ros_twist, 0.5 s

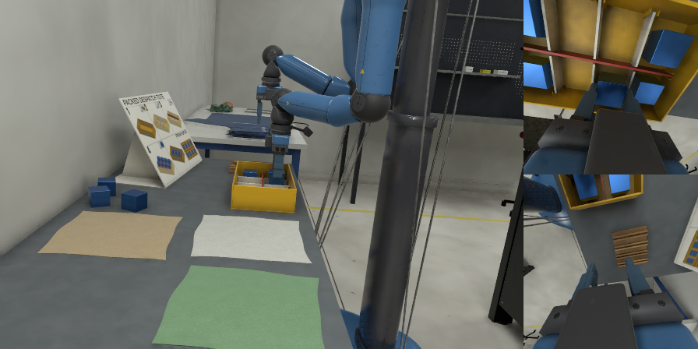R 307 -243 1002, 0 0 -100, 100 1 0, 53. L 270 -19 870, 0 0 -100, 1 -100 0, 48. Base. Camera 347 1302 1193, -2 -97 -25, -100 0 7

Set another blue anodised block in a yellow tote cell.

right_twist: {linear: {x: 0.000, y: 0.000, z: 0.000}, angular: {x: 0.00, y: 0.00, z: 0.00}}
right_gripper: {position: 0.053}
left_twist: {linear: {x: -0.001, y: -0.001, z: -0.024}, angular: {x: 0.00, y: 0.00, z: 0.00}}
left_gripper: {position: 0.038}
cmd_vel: {linear: {x: 0.000, y: 0.000}, angular: {z: 0.000}}
